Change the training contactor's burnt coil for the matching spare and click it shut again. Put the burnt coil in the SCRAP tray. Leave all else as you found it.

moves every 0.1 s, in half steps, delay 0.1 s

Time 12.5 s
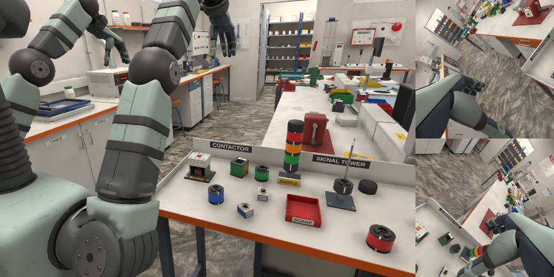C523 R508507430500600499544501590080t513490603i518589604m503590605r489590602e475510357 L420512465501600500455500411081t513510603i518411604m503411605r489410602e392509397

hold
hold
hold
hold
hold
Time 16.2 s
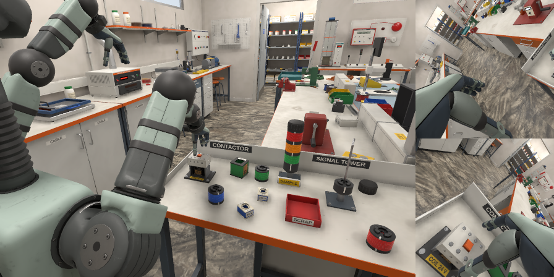C523 R489597460500600500536500593079t513492604i520582606m505586605r492534555e482521369 L419512465501600500456500410081t513510603i518411604m503411605r489410602e392509396

hold
hold
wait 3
R499496496
hold
R499496496
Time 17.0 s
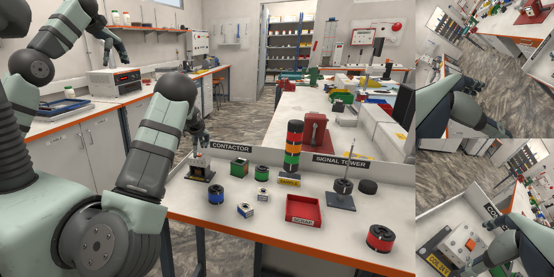C523 R489598460500600500536500593079t513492604i520582606m505586605r492534555e482522370 L419512465501600500456500410081t513510603i518411604m503411605r489410602e392509396

hold
hold
R497518497t500503500m500498500
R494536498t500506500i500500499m500495500
R496542499t500509500i500496499m500492500
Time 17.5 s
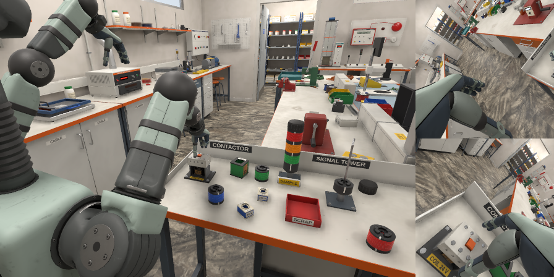C523 R489599460499600500536500593078t513493604i520582606m505586605r492534555e482522370 L419512465501600500456500410081t513510603i518411604m503411605r489410602e392509396

R499538498t500510500i500494499m500490500
R501528498t500511500m500489500
R501514498t500511500i501495499m500489500
R499504498t500506500i500493500m500490500
R499502498t499500500i500490500m500501500
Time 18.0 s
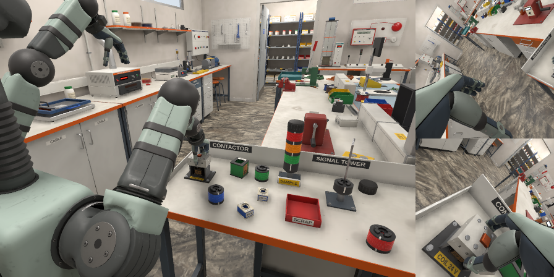C523 R488608460499600500536500593056t513505604i519576606m505574605r492534555e483526373 L419512465501600500456500410081t513510603i518411604m503411605r489410602e392509396

Rt501513500i500496500m500494499
Rt503538491i499485498m500482495r500500498
Rt506556476i498474495m499472491
R499498496t507559470i498470493m499469489r500500497
R501490498t508559468i497467492m499466487
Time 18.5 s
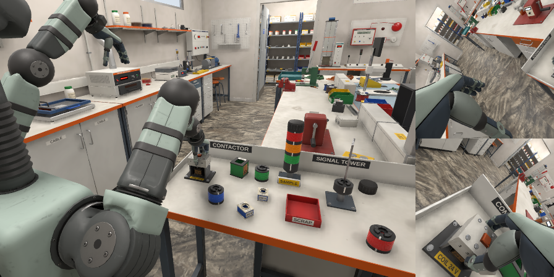C523 R488608460500600500536500593052t513508604i520572605m505572605r492534555e483526373 L419512465501600500456500410081t513510603i518411604m503411605r489410602e392509396

R501480498r500500498
R501466498501500498500t508557469i498468492m500467488r500500498
R499448496t506553475i499471494m500471490r500500498e501486490
R497434489t505548481i499476496m499475493r500500498e499480481
R493426480t505550479i497474495m498472491r500500498
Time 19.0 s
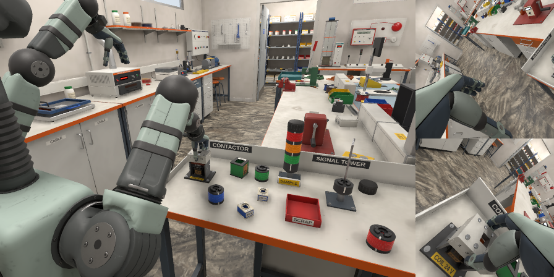C523 R488602460500600500536500593051t513508605i521572605m507572605r492534551e483523371 L419512465501600500457500410081t513510603i518411604m503411605r489410602e392509396

R478446451t507557470i497469492m499468488r500500498
R464472418t507558469i498468492m500467488r500501498
R458492402t507558468
R458504400
R464530416t506555473i497471493m496469489r500501499
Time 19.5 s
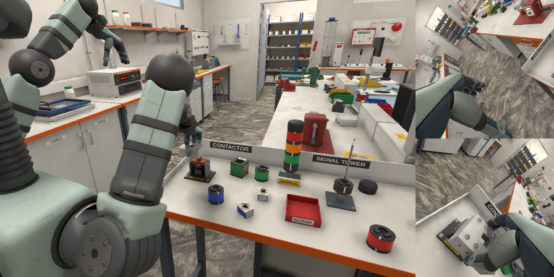C523 R482591444500600500536499593051t513508605i521572605m508572605r492534548e482511357 L419512465501600500456500410081t513510603i518411604m503411605r489410602e392510396

R473554437t508556472i496470493m495468488
R485572465t509557469i496468492m496466487r500501499
R493580486
R497582495
R499576498
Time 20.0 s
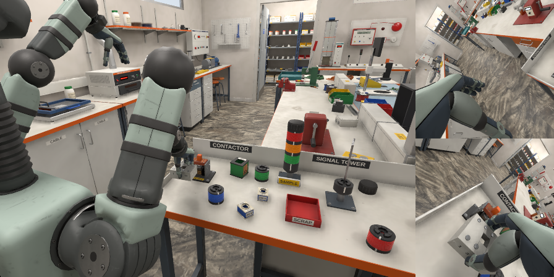C523 R476606430500600500536500593051t512508605i522571605m506572605r492536547e483511356 L419512465501600500456500410081t513510603i518411604m503411605r489410602e392510397

R499562498t507555473i496471494m498469489
R499546498t507557471i496469493m498468488
R501534498t508558469i496468492m498467487
R501522498
R501510498
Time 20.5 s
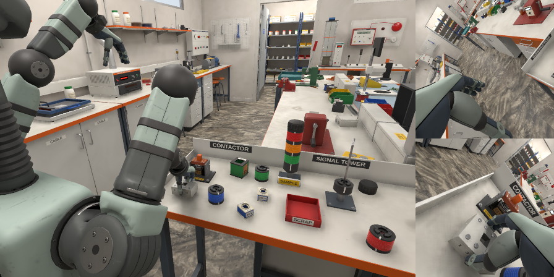C523 R476622430500600500536500593051t514508605i520572605m505572605r492536547e483519366 L419512465501600500456500410081t513510603i518411604m503411605r489410602e392510396

R499502498
Rt504554474i499470494m502471490
Rt502549480i500474495m502475492
Rt500536490i500482498m501482496
Rt500513499i499494500m499493499
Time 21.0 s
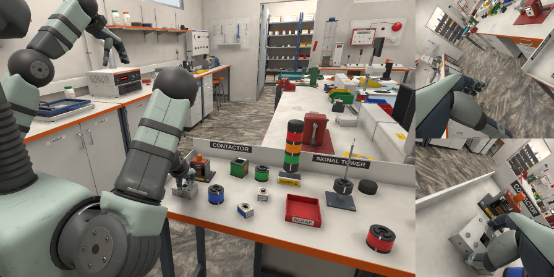C523 R476623430500600500536500593051t515508605i519572605m505571605r492536547e483519367 L419512464501600500456500410081t513510603i518411604m503411605r489410602e392510397

R499500498t501500500i499500500m499500500
Rt501500500i499501500m499500500
Rt501500500m499500500
Rt500501500i500501500m499501500
Rt500499500i500503500m499503500
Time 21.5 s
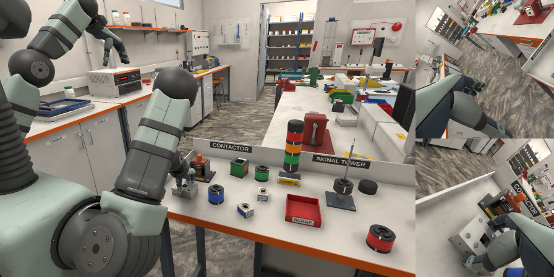C523 R476623430500600500536500593056t516505604i518574605m503573605r492536547e483519367 L419512465501600500456500410081t513510603i518411604m503411605r489410602e392510397

R499496498t499496499i500507500m500507500r500499502
R501490498t498492499i501510500m501509500r500499504
R501474498t498491500i501510499m502510500r500499504
R499456498t498495501m502506500r500499505
R499436498t499499501i501501500m501502500r500499505
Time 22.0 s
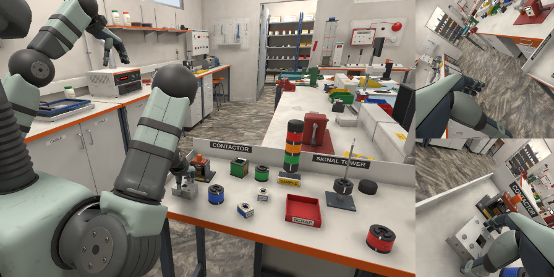C523 R476620430500600500536500593075t514497604i519586605m504584605r492535550e483518365 L419512465501600500456500410081t513510603i518411604m503411605r489410602e392510397

R500420500t499502500m501499500
R503412505i501498501m501498500
R506414516i500497501m501497500r500500501
R518432540i500497500m500497500
R528454565i500497500
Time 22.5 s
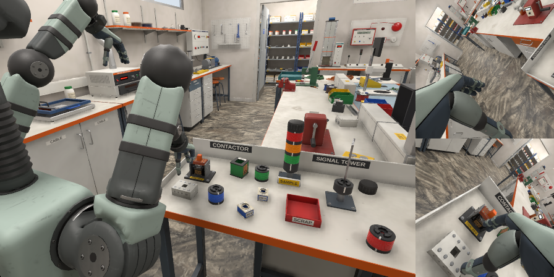C523 R476600431500600500536500593073t513498604i520585606m505583605r492534555e482509354 L419512464501600500456500410081t513510603i518411604m503411605r489410602e392510397

R537478580i500497499
R537494585i500498500m500499500
R536506582
R531514570
R520524543
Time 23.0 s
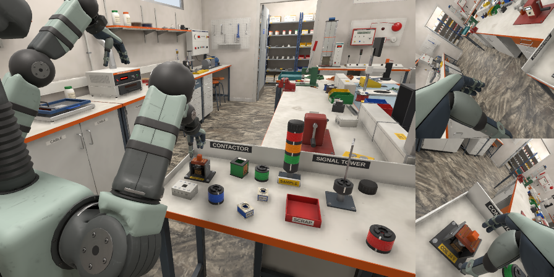C523 R486595455500600499536501593070t512498604i520581606m505581605r492534555e482517364 L419512465501600500456500410081t513510603i518411604m503411605r489410602e392510397

R507530519
R503520505
R501506498
hold
hold
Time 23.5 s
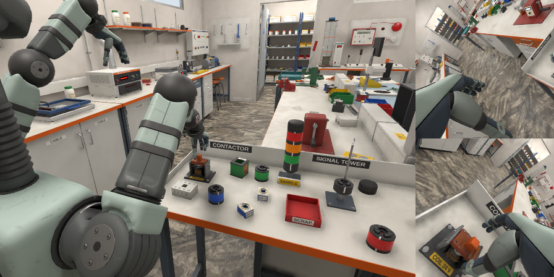C523 R488601459500600500536500593070t512498604i520581606m505581605r492534555e482523370 L419512465501600500456500410081t513510603i518411604m503411605r489410602e392510396

R499516498t500502500m500498500
R499534498t500506500i500496500m500495500
R499540498t500509500i500492500m500492500
R499536498t500511500i500490500m500490500
R499524498t500511500i500490500m500489500
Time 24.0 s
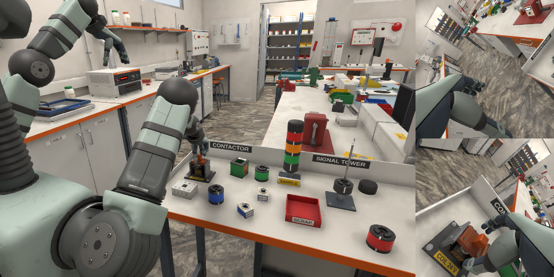C523 R488607459500600500536500593057t513505604i520575606m505575605r492534555e483525372 L419512465501600500456500410081t513510603i518411604m503411605r489410602e392510396

R499514498t500512500i500489500m500489500
Rt500510500i500489500m500490500
R501500498t500503500i500499500m500498500
Rt501507499i500497499m500496499r500500498
R501496496t501513497i499495499m500494498
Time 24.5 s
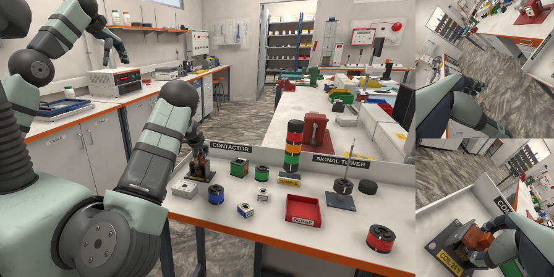C523 R488610459500600500536500593034t513516605i520563606m505563606r492534555e483527373 L419512465501600500456500410081t513510603i518411604m503411605r489410602e392510396

R501482496t501513497r500500497
R501464498t500514497i499493499m500492498e504492493
R501448496i500492499m500491498r500500498
R509442490r500500498
R536452472r500500498
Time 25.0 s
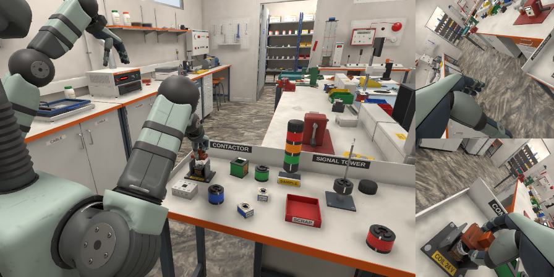C523 R488602459500600500536500593031t513518604i520562605m506562605r492534552e483524371 L419512465501600500456500410081t513510603i518411604m503411605r489410602e392509396

R566470453
R583486444r500500498
R588494443
R586498442
R584502442t501514497i499494499r500501499
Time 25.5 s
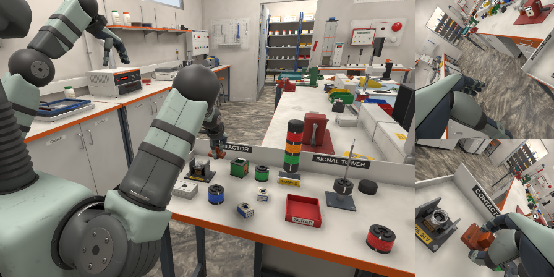C523 R506597448500600500536500593031t513518604i520562606m506562605r492534549e494518359 L419512465501600500456500410081t513510603i518411604m503411605r489410602e392510396

R578514446
R569528452
R549552465r500501499
R528570481
R510576492
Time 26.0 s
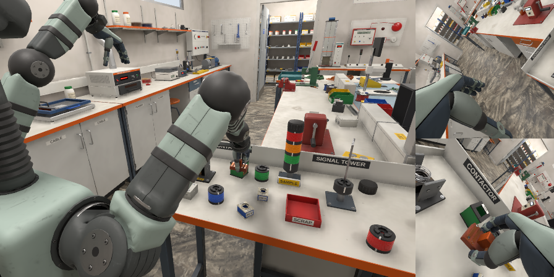C523 R525603435500600500536500593031t513518604i520562606m506562605r492535548e506520350 L419512464501600500456500410081t513510603i518411604m503411605r489410602e392510397

R501572498
R496558499
R499542498
R499528498
R498518499
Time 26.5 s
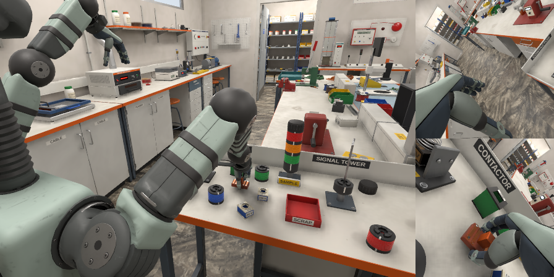C523 R527622434500600500536500593031t513518604i520562606m506562605r492535547e510528355 L419512465501600500456500410081t513510603i518411604m503411605r489410602e392510396

R498510499
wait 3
Rt501507499i500497499m499496499
R497498497t500501500i500500501m500499500
Rt500499500i500501500m500501500
hold
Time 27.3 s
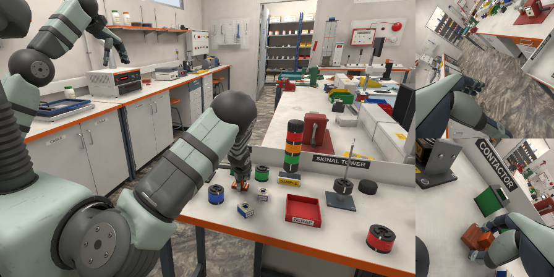C523 R527624434500600500536500593033t513517604i520563606m506562606r492535547e511530356 L419512465501600500456500410081t513510603i518411604m503411605r489410602e392510397

Rt500499500i500501500m500501500
R498494499t500499500i500501500m500501500
R498476499t500495500i500505500m500505500
R498456499t500492500i500507500m500508500r500499504e498484485
R497434497t500491500i500508500m500509500
R497418497r500499505
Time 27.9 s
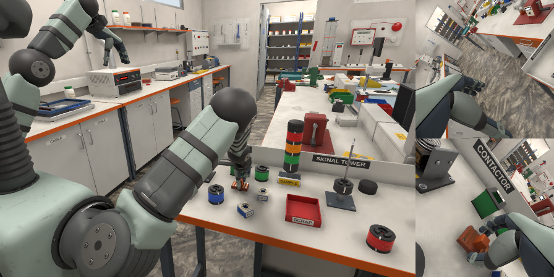C523 R527621434500600500536500593040t512514605i520566606m506566606r492535547e510527354 L419512465501600500456500410081t513510603i518411604m503411605r489410602e392509396

R491410502m500502500r500499505
R483412510
R460428525
R438450537
R423474548
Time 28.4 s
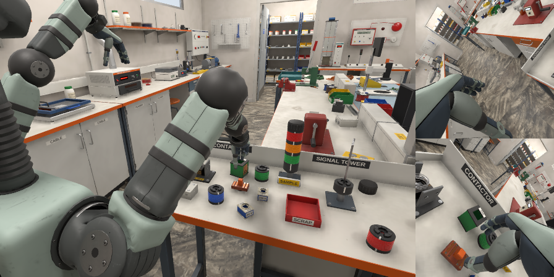C523 R523597437500600500536500593054t512506605i520573606m506573606r492533555e503518349 L419512464501600500456500410081t513510603i518411604m503411605r489410602e392509396

R418490553
R416498552
R416500550
R416502550
R421506547
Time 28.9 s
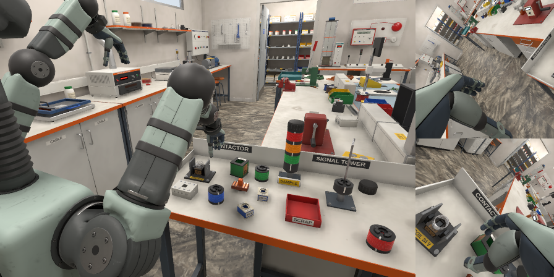C523 R501594451500600500536500593054t512506605i520573606m506573606r492534555e490518361 L419512465501600500456500410081t513510603i518411604m503411605r489410602e392509397

R443526535
R470546519
R488550505
R498542499
R501522496
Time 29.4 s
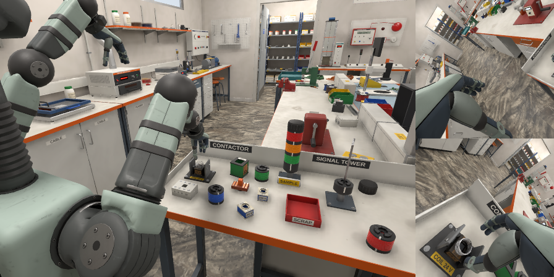C523 R488602459500600500536500593054t512506605i520573606m506573606r492534555e483523371 L419512465501600500456500410081t513510603i518411604m503411605r489410602e392509396

hold
R499498498
hold
hold
hold
R501512498t500504500i500498500m500496500
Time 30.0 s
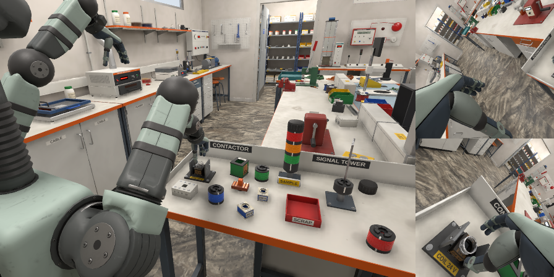C523 R488606459500600500536500593054t512506605i520573606m506573606r492534555e483525372 L419512465501600500456500410081t513510603i518411604m503411605r489410602e392509396

R499526498t500507500i500495500m500493500
R499532498t500510500i500492500m500490500
R501528498t500511500i500490500m500489500
R501520498t500509500i500489500m500494500
R499512498t500503500i500494500m500495500
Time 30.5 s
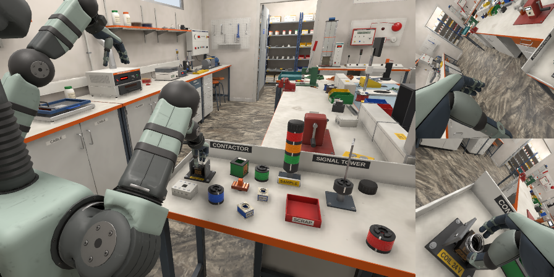C523 R488612459500600500536500593036t513515605i520565606m506563606r492534555e484527374 L419512465501600500456500410081t513510603i518411604m503411605r489410602e392509396

Rm500498500
Rt501503499i500497499m500497499
Rt501509498i499495498m500496498r500500498
R499496498t501511498i499494499m499494498
R499482498t501509498i499496499m499496498r500500497
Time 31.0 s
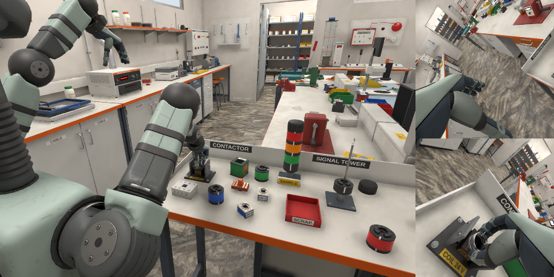C523 R488614459500600500536500593028t513519604i520559605m506559605r492534555e484528375 L419512465501600500456500410081t513510603i518411604m503411605r489410602e392509396

R499464498t501507499m500497499
R501448496r500500498
R508442492r500500498
R533450476r500500498
R559464456e544478460
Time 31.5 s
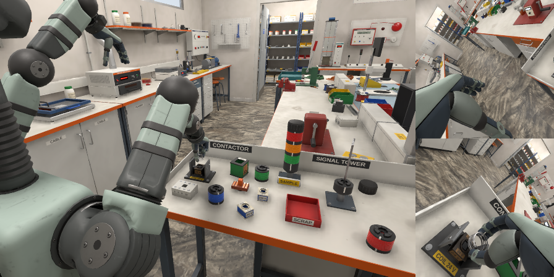C523 R488606459500600500536500593027t513519604i520559605m505558605r492534551e483524371 L419512465501600500456500410081t513510603i518411604m503411605r489410602e392509396

R574490447t500507498r500501498
R576516448
R556546461
R533566476
R514576487t500507499r499501499
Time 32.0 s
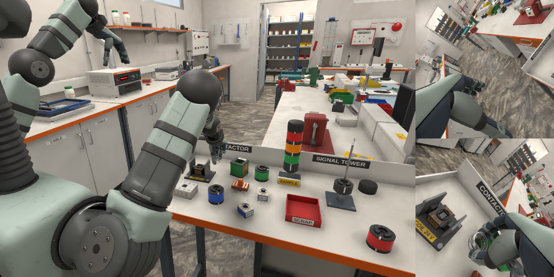C523 R506604447500600500536500593027t513519604i520559605m505558605r492535549e495521361 L420512464501600500456500410081t513510603i518411604m503411605r489410602e392510397

R503572497
R501558498
R499542498
R497530497
R499520498
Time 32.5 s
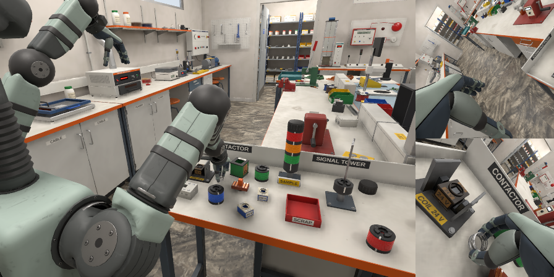C523 R508622446500600500536500593027t512519604i520559605m505558605r491535548e499529367 L419512465501600500456500410081t513510603i518411604m503411605r489410602e392509396

R498510499
R498502499
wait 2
Rt500503500i500498500m500499500
R499498498t501500500i500500501m500499500
Rt500499500i500501500m500501500
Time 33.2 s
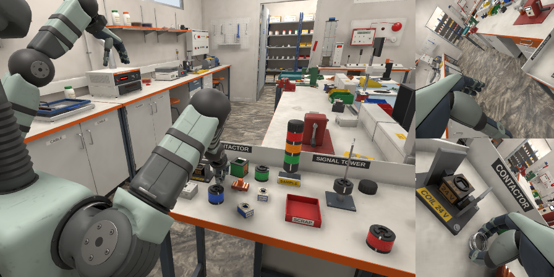C523 R508625446500600500536500593028t512518604i520559605m505559605r491535548e500530368 L419512465501600500456500410081t513510603i518411604m503411605r489410602e392509396

hold
Rt500499500i500501500m500502500
R500496500t500499500i500502500m500502500
R498494499t500495500i500505500m500505500
R499488498t500492500i500508500m500509500r500499504
R499472498t500489500i500510500m500511500
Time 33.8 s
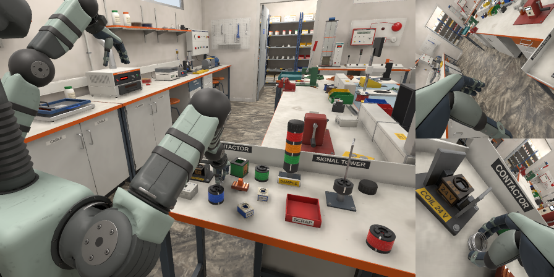C523 R508624446500600500536500593034t512516604i520563606m506562605r491535548e500530368 L419512465501600500456500410081t513510603i518411604m503411605r489410602e392509396

R499452498t500488500i500511500m500512500r500499505
R496428499i500509500m500510500r501499504
R491412502i500506500
R474414514r500500502
R453426527t501499500
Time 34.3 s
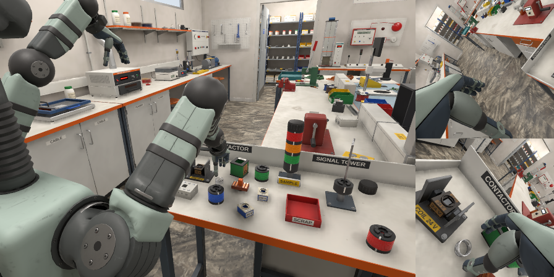C523 R507610446500600500536500593063t512502604i520577606m506578605r492534554e497523362 L419512465501600500456500410081t513510603i518411604m503411605r489410602e392509396

R432454544r500500501
R420484551
R430518545
R450540532
R476548514
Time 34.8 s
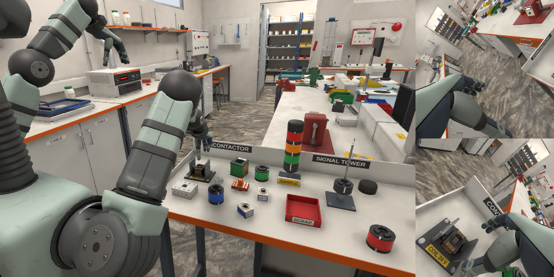C523 R491601457500600500536500593065t513501604i520578606m506578605r492534555e484522369 L419512465501600500456500410081t513510603i518411604m503411605r489410602e392510397

R494544500
R501526496
hold
hold
R499498498
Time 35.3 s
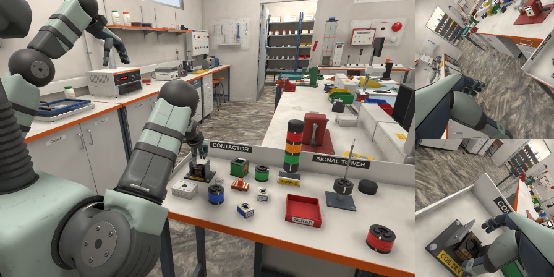C523 R488610460500600500536500593065t513501604i520578606m506578605r492534555e483527374 L419512465501600500456500410081t513510603i518411604m503411605r489410602e392509396

R499500498t500503500m500498500
R501514498t500506500i500497500m500495500
R501528498t500509500i500493500m500492500
R499536498t500511500i500490500m500490500
R499534498t500511500i500490500m500489500
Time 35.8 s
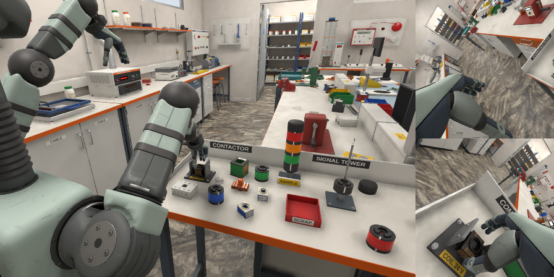C523 R487613460500600500536500593056t513506604i520575606m506574605r492534555e483528375 L419512465501600500456500410081t513510603i518411604m503411605r489410602e392509396

R501524496t500504500i500490500m500495500
R501512496t500503500i500499500m499500500
R499506496i500499499m500498499
Rt500509499i499497499m500495499r500500498
Rt501513498i499493499m500492498
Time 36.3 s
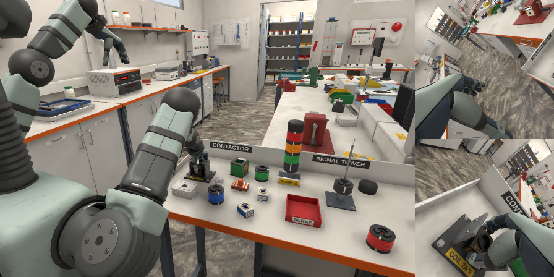C523 R487619460500600500536500593042t513513605i520567606m505568605r492534555e484531376 L419512465501600500456500410081t513510603i518411604m503411605r489410602e392509396

R499496498r500500497
R499482498t501513497i500492499m500491498
R499466498r500500498
R499448496r500500498
R501434496t501513498r500500498
